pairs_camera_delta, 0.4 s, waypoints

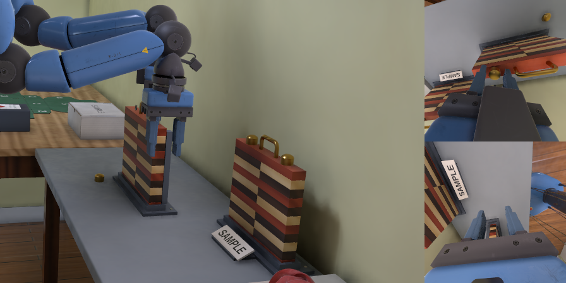R -99 16 1306, -9 97 23, -93 0 -38, 44. L -137 -57 1502, -9 97 23, 1 -23 97, 40. Base. Camera 520, 9 -97 -23

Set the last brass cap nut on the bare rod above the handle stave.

R: position x=+0 y=+0 z=+0 | L: position x=+0 y=-38 z=-8 rotation rx=+0.4 ry=-3.7 rz=-1.6 | base forward=+0 left=+0 turn_left=+0.0
